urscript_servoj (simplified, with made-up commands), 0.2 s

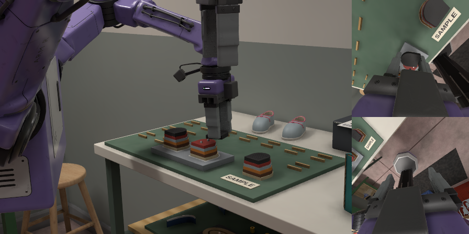R joints 153 41 62 105 96 120 -165, 393 -159 1178, 0 0 -100, 0 -100 0, 94. L joints 131 49 49 112 -45 -85 35, 476 212 952, 4 -3 -100, -64 -77 -1, 48. Torso joints 706. Camera 219 -910 1274, 13 96 -24, 99 -15 -4
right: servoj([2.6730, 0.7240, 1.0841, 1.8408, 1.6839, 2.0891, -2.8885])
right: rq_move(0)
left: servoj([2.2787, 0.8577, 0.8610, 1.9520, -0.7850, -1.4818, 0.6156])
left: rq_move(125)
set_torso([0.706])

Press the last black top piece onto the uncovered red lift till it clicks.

right: servoj([2.6723, 0.7247, 1.0832, 1.8416, 1.6828, 2.0878, -2.8883])
left: servoj([2.2810, 0.9272, 0.8780, 2.0255, -0.7811, -1.5696, 0.3980])
left: rq_move(156)
